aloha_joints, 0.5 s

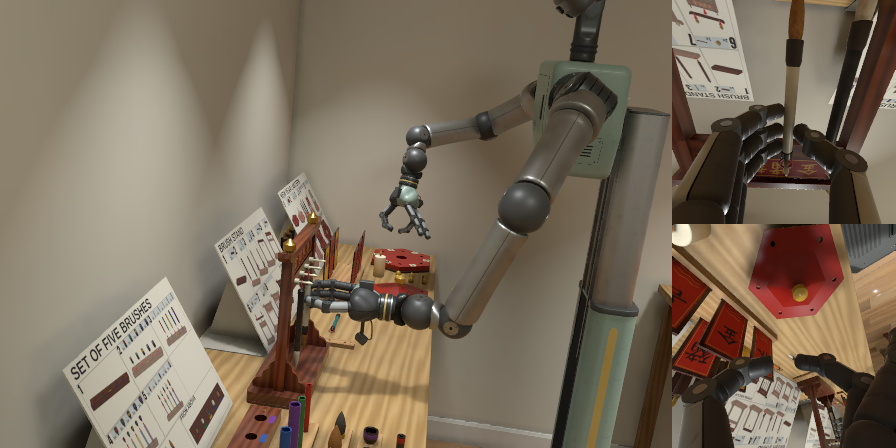R joints 45 57 -63 106 -63 -15 -25, 482 -216 196, 14 35 -93, -87 49 5, 20, tips 0 -20 129, 23 103 129, 0 18 131, -23 103 129. L joints 35 53 -106 65 70 -14 -8, 610 454 205, 100 1 0, -1 100 1, 9, tips 0 19 145, 23 -9 146, 0 -8 146, -23 -7 147. Torso joints 928. Base. Camera 376 1849 743, 13 -96 -25, -98 -16 9
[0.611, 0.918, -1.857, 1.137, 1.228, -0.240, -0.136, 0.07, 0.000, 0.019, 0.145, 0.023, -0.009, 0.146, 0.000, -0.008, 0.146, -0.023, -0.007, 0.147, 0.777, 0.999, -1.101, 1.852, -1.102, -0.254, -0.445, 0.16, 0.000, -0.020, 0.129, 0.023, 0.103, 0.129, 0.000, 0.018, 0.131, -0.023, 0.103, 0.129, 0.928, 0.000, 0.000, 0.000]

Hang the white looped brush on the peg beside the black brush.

[0.607, 0.911, -1.854, 1.124, 1.225, -0.239, -0.129, 0.00, 0.000, 0.005, 0.140, 0.023, -0.003, 0.144, 0.000, -0.002, 0.144, -0.023, -0.001, 0.144, 0.777, 1.000, -1.101, 1.852, -1.102, -0.254, -0.445, 0.16, 0.000, -0.019, 0.129, 0.023, 0.102, 0.129, 0.000, 0.018, 0.130, -0.023, 0.103, 0.129, 0.928, 0.000, 0.000, 0.000]
